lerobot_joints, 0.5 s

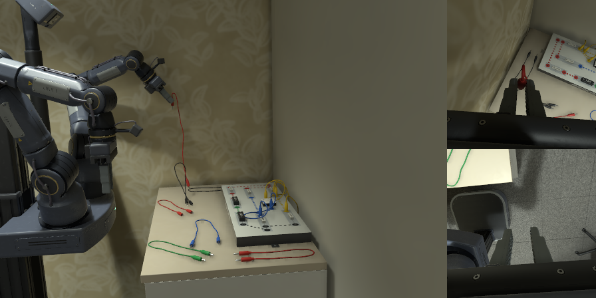R joints 11 -17 -13 115 -23 75 -18, 247 -390 1066, 0 0 -100, 0 -100 0, 25. L joints -60 -29 -34 104 -61 78 40, 389 379 1219, 61 22 -76, 34 -94 0, 11. Torso joints 511. Base. Camera 463 -1474 1371, 8 98 -20, 100 -9 -3
{"right_j1.pos": 10.8, "right_j2.pos": -17.5, "right_j3.pos": -12.7, "right_j4.pos": 115.2, "right_j5.pos": -23.1, "right_j6.pos": 74.7, "right_j7.pos": -18.4, "right_grip.pos": 23, "left_j1.pos": -60.1, "left_j2.pos": -29.3, "left_j3.pos": -34.4, "left_j4.pos": 103.8, "left_j5.pos": -61.2, "left_j6.pos": 77.6, "left_j7.pos": 39.8, "left_grip.pos": 10, "t1.pos": 510.9, "forward.pos": 0.0, "left.pos": 0.0, "turn_left.pos": 0.0}

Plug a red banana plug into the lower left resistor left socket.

{"right_j1.pos": 10.8, "right_j2.pos": -17.5, "right_j3.pos": -12.7, "right_j4.pos": 115.1, "right_j5.pos": -23.1, "right_j6.pos": 74.7, "right_j7.pos": -18.4, "right_grip.pos": 23, "left_j1.pos": -61.9, "left_j2.pos": -25.3, "left_j3.pos": -32.7, "left_j4.pos": 90.9, "left_j5.pos": -58.3, "left_j6.pos": 84.8, "left_j7.pos": 33.4, "left_grip.pos": 0, "t1.pos": 510.7, "forward.pos": -0.1, "left.pos": 0.2, "turn_left.pos": 0.0}
